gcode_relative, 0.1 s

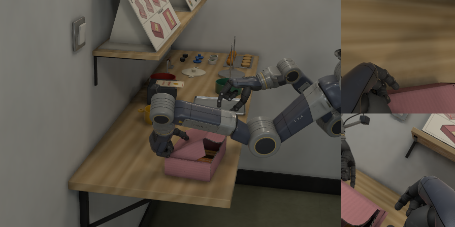R 474 60 153, 41 34 -84, 83 24 50, 15, tips 15 26 125, 15 69 125, 7 43 74, -9 41 66, -21 39 59. L 576 244 81, -38 -76 -52, -77 -5 64, 38, tips 15 -10 124, 15 -84 126, 7 -43 74, -10 -40 66, -21 -39 59. Base. Camera 37 1744 799, 33 -87 -36, -93 -36 2

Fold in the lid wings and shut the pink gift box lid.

T1 G91 G1 X-15.6 Y18.0 Z3.1 A0.0 B-0.2 C-3.3 S15.6
T2 G91 G1 X0.0 Y0.0 Z0.0 A0.0 B0.0 C0.0 S38.1
